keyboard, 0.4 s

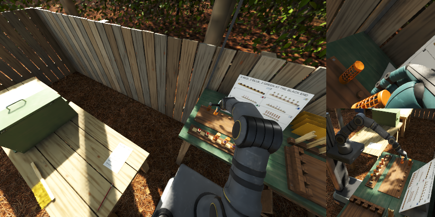R 395 610 490, 2 100 4, 52 -4 85, 17, tips 13 24 104, 20 53 105, 5 54 105. Base. Camera 725, 0 77 64, 100 0 0

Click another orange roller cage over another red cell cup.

> a47 r7 s76 x15 thumb 0 2 -1 index -1 -1 -1 middle 0 -1 -1
